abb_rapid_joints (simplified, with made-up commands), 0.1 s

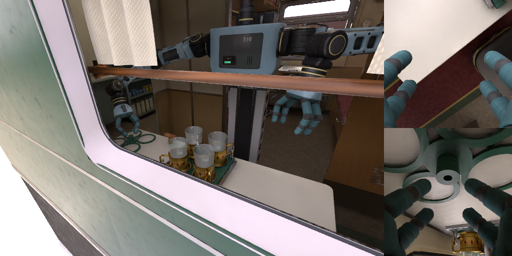R joints 52 69 -68 79 -71 61 20, 506 -365 784, 19 46 -87, -92 38 0, 33, tips 19 -25 131, 19 25 131, -19 25 131, -19 -25 131. L joints 94 86 -94 131 -92 74 -83, 399 271 915, 21 -17 -96, -63 -78 0, 74, tips 19 45 131, 19 -45 131, -19 -45 131, -19 45 131. Torso joints 644. Base. Camera 961 294 1154, -74 -50 -44, -54 84 -5
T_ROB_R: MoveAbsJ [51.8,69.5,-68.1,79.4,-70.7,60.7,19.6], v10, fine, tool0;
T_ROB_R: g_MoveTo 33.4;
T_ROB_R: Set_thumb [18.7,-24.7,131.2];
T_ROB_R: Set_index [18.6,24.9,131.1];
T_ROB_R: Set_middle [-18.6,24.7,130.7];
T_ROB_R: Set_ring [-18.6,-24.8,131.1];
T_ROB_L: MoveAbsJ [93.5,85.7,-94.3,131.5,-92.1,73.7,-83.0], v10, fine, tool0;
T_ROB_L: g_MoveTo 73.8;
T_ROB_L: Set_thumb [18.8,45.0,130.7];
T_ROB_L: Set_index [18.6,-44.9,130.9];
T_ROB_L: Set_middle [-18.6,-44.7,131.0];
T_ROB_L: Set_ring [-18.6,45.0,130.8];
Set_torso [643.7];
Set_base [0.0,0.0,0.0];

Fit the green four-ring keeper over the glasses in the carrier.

T_ROB_R: MoveAbsJ [50.4,68.1,-68.5,77.5,-70.6,59.2,18.0], v80, fine, tool0;
T_ROB_R: g_MoveTo 23.4;
T_ROB_R: Set_thumb [18.7,-18.7,129.2];
T_ROB_R: Set_index [18.6,14.9,128.1];
T_ROB_R: Set_middle [-18.6,15.7,128.7];
T_ROB_R: Set_ring [-18.6,-14.8,128.1];
T_ROB_L: MoveAbsJ [93.5,85.7,-94.3,131.4,-92.1,73.7,-83.0], v10, fine, tool0;
T_ROB_L: g_MoveTo 73.4;
T_ROB_L: Set_thumb [18.8,45.1,130.6];
T_ROB_L: Set_middle [-18.6,-45.1,131.0];
T_ROB_L: Set_ring [-18.6,45.2,131.0];
Set_base [-0.1,0.0,0.0];
